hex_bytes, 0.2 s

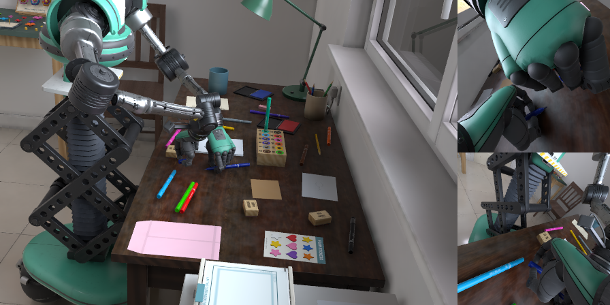R -80 742 1395, -1 100 -1, -46 1 89, 1, tips 17 36 106, 18 58 107, 6 45 63, -10 43 56, -22 41 51. L 20 785 1442, 2 100 0, -45 1 89, 2, tips 17 -34 106, 19 -57 107, 7 -45 63, -10 -43 56, -22 -42 51. Base. Camera 780, 3 44 90, 100 -8 0

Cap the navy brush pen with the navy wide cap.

800800800800800800FFF800800800800800800800800800800800800800800800800800800800800800F187FF8228007F37EA7FF800800800800800800800800800800800800
